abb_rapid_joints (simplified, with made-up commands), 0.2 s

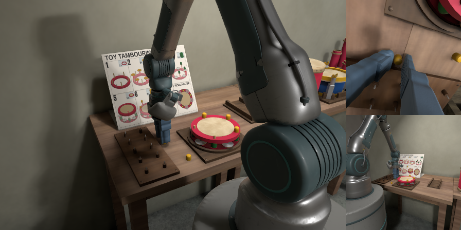R joints -15 30 119 1 37 -86, 451 118 24, -11 -2 -99, -98 -18 11, 19. Torso joints 45. Camera -230 273 491, 85 -23 -48, -27 -96 -1
MoveAbsJ [-15.3,29.8,119.5,1.0,36.7,-85.7], v10, fine, tool0;
g_MoveTo 19.0;
Set_torso [45.2];

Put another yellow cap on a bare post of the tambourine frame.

MoveAbsJ [-15.3,30.9,119.6,1.0,35.4,-85.7], v60, fine, tool0;
